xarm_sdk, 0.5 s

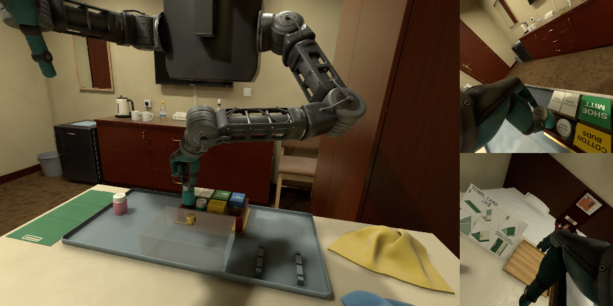R 629 -92 1212, 0 0 -100, 100 0 0, 96, tips 15 -12 123, 21 106 124, 4 106 125, -13 107 122. L 297 10 916, -1 -2 -100, 66 75 -2, 14, tips 15 -26 124, 15 -65 125, 7 -45 63, -10 -42 56. Camera 862 239 1204, -94 -18 -30, -20 98 4
right.set_servo_cartesian([629.2, -92.0, 1212.4, -180.0, 0.0, 90.0])
right.set_gripper_position(850)
right.move_thumb(14.9, -12.0, 123.1)
right.move_index(21.1, 105.6, 124.2)
right.move_middle(3.9, 106.3, 125.3)
right.move_ring(-12.6, 106.7, 121.6)
left.set_servo_cartesian([297.2, 9.7, 915.5, -179.0, 0.2, 138.7])
left.set_gripper_position(126)
left.move_thumb(15.2, -25.7, 124.2)
left.move_index(15.0, -64.7, 125.2)
left.move_middle(6.6, -45.2, 62.7)
left.move_ring(-9.8, -42.5, 56.1)

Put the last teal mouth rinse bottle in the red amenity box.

left.set_servo_cartesian([297.7, 12.1, 906.0, -179.4, -0.1, 138.7])
left.set_gripper_position(5)
left.move_thumb(16.3, -43.0, 119.6)
left.move_index(18.2, -48.6, 120.2)
left.move_ring(-9.7, -42.5, 56.0)
